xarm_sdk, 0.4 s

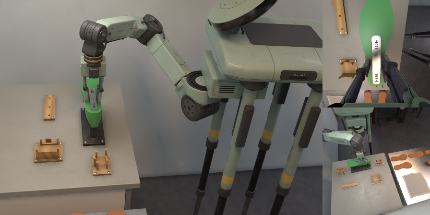R 624 22 168, 0 -1 -100, -100 -9 0, 29. Base. Camera 584 1336 1072, -13 -80 -58, -99 9 9
arm.set_servo_cartesian([623.9, 21.9, 168.4, -179.8, -0.4, -84.8])
arm.set_gripper_position(208)
base.move(0.0, 0.0, 0.0)

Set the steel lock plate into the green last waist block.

arm.set_servo_cartesian([623.8, 21.8, 176.3, -179.9, -0.4, -84.8])
arm.set_gripper_position(209)
